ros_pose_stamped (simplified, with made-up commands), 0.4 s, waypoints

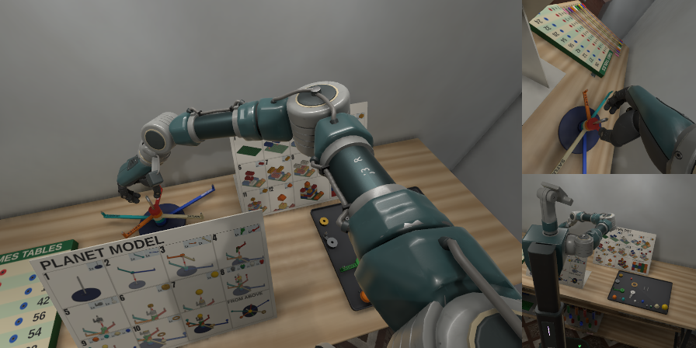R 596 89 157, 3 -1 -100, 26 96 0, 35, tips 14 22 124, 23 72 125, 7 72 125, -10 41 65, -22 40 58. Base. Head -24 50. Camera 125 -34 702, 59 -26 -77, -41 -91 0
pose: {position: {x: 0.5957, y: 0.0894, z: 0.1575}, orientation: {x: 0.133, y: 0.991, z: -0.003, w: 0.013}}
gripper: {position: 0.0350}
thumb: {thumb_x: 0.0144, thumb_y: 0.0218, thumb_z: 0.1242}
index: {index_x: 0.0235, index_y: 0.0717, index_z: 0.1251}
middle: {middle_x: 0.0066, middle_y: 0.0718, middle_z: 0.1253}
ring: {ring_x: -0.0098, ring_y: 0.0409, ring_z: 0.0647}
little: {little_x: -0.0218, little_y: 0.0399, little_z: 0.0578}
base: {forward: 0.0000, left: 0.0000, turn_left: 0.000}
head: {pan: -0.419, tilt: 0.872}

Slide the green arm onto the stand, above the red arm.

pose: {position: {x: 0.5712, y: 0.0535, z: 0.1978}, orientation: {x: 0.133, y: 0.991, z: -0.003, w: 0.008}}
thumb: {thumb_x: 0.0145, thumb_y: 0.0216, thumb_z: 0.1242}
index: {index_x: 0.0234, index_y: 0.0711, index_z: 0.1250}
middle: {middle_x: 0.0066, middle_y: 0.0719, middle_z: 0.1253}
ring: {ring_x: -0.0098, ring_y: 0.0399, ring_z: 0.0657}
little: {little_x: -0.0209, little_y: 0.0398, little_z: 0.0593}
base: {forward: 0.0000, left: -0.0001, turn_left: 0.000}
